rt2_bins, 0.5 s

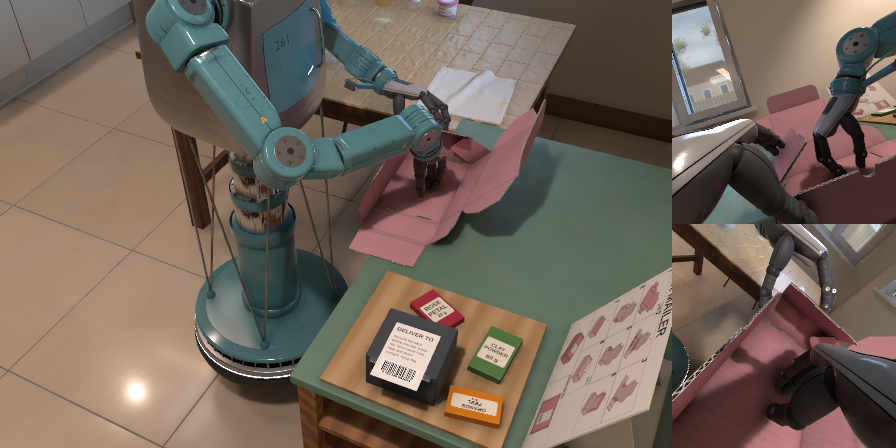R 438 8 820, -1 -12 -99, 13 98 -12, 22, tips 15 28 125, 21 65 125, 4 66 125. L 379 122 876, 51 -43 -74, -85 -14 -50, 91, tips 15 6 124, 22 -100 125, 4 -99 126. Base. Camera 832 -1138 1780, -36 66 -66, 89 46 -2

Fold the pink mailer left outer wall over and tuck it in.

0 128 119 154 130 128 116 120 128 119 128 128 139 127 128 137 128 128 128 128 128 128 128 25 128 128 128 128 129 129 128 128 128 128 128 128
